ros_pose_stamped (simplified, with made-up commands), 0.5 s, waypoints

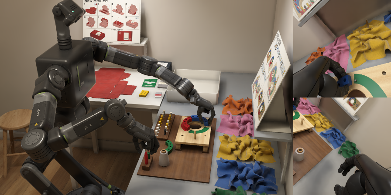R 456 -351 210, 0 0 -100, 98 18 0, 30, tips 15 24 124, 23 69 126, 6 69 125, -10 40 66, -21 39 59. L 652 116 84, 2 -1 -100, -94 -34 -1, 17, tips 15 -30 124, 23 -62 126, 6 -62 125, -10 -43 56, -22 -42 51. Base. Camera 767 -1459 1039, -23 86 -46, 97 23 -5
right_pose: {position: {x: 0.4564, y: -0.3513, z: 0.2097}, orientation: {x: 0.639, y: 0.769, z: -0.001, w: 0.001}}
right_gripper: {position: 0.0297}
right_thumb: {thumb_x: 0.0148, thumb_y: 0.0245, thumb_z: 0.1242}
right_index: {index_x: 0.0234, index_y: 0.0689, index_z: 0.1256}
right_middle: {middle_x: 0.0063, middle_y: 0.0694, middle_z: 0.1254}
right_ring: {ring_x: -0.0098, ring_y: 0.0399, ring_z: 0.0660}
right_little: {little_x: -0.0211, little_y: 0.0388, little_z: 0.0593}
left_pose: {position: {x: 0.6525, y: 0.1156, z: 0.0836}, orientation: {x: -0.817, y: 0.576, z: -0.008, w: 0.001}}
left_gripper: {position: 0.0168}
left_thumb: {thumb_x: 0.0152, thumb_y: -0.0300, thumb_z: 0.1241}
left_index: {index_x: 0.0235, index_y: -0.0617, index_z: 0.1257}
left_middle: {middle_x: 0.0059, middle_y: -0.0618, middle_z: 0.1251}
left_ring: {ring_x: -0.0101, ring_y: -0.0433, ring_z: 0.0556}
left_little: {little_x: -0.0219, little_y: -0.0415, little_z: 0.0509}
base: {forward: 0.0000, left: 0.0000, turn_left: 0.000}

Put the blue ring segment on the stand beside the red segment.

right_pose: {position: {x: 0.4565, y: -0.3511, z: 0.2097}, orientation: {x: 0.639, y: 0.769, z: -0.001, w: 0.001}}
right_gripper: {position: 0.0293}
right_thumb: {thumb_x: 0.0150, thumb_y: 0.0244, thumb_z: 0.1242}
right_middle: {middle_x: 0.0062, middle_y: 0.0688, middle_z: 0.1254}
right_ring: {ring_x: -0.0099, ring_y: 0.0398, ring_z: 0.0660}
right_little: {little_x: -0.0216, little_y: 0.0388, little_z: 0.0594}
left_pose: {position: {x: 0.6526, y: 0.1159, z: 0.0788}, orientation: {x: -0.817, y: 0.576, z: -0.008, w: 0.001}}
left_gripper: {position: 0.0019}
left_thumb: {thumb_x: 0.0152, thumb_y: -0.0349, thumb_z: 0.1231}
left_index: {index_x: 0.0235, index_y: -0.0586, index_z: 0.1247}
left_middle: {middle_x: 0.0059, middle_y: -0.0597, middle_z: 0.1241}
left_ring: {ring_x: -0.0102, ring_y: -0.0436, ring_z: 0.0554}
left_little: {little_x: -0.0214, little_y: -0.0415, little_z: 0.0509}
base: {forward: 0.0000, left: -0.0001, turn_left: 0.000}
